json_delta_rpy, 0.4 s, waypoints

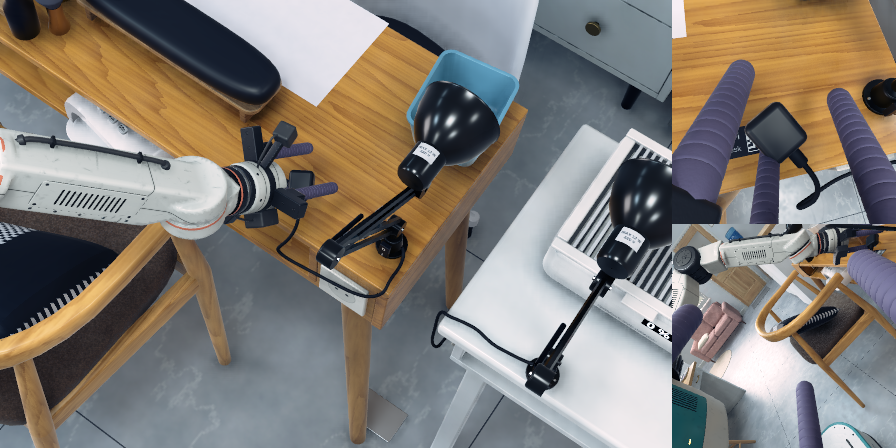R 444 -269 1076, 38 92 -7, 92 -38 2, 116. L 841 159 835, 76 -21 -61, -7 -97 25, 62. Camera 213 -255 2139, 40 23 -89, 58 -81 5

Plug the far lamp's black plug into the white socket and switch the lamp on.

{"right": {"position": {"x": -0.1, "y": 0.3, "z": 0.2}, "rotation": {"roll": -0.1, "pitch": -0.1, "yaw": 0.0}}, "left": {"position": {"x": -75.3, "y": -30.2, "z": -10.4}, "rotation": {"roll": 9.6, "pitch": -22.8, "yaw": -14.9}, "grip": 0.45}}
